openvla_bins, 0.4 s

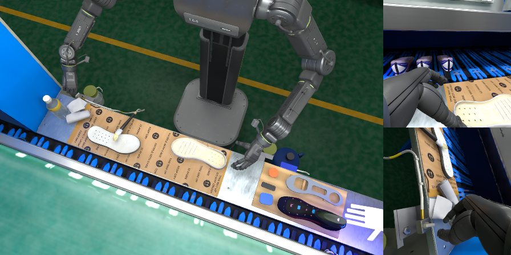R -558 -174 1369, -33 41 85, 21 91 -35, 7, tips 12 25 104, 13 53 105, 5 36 63, -8 34 56, -18 33 50. L 176 108 1151, -64 14 76, 21 -91 35, 81, tips 13 11 103, 18 -88 105, 4 -90 106, -10 -90 102, -24 -88 86. Base. Camera 1252, -2 -36 -93

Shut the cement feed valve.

129 134 144 128 128 128 21 128 128 128 128 128 128 128 128 128 128 128 128 128 128 128 128 128 128 128 128 128 255 128 128 128 128 128 128 128 128 128 128 128 128 128 128 128 128 128 128
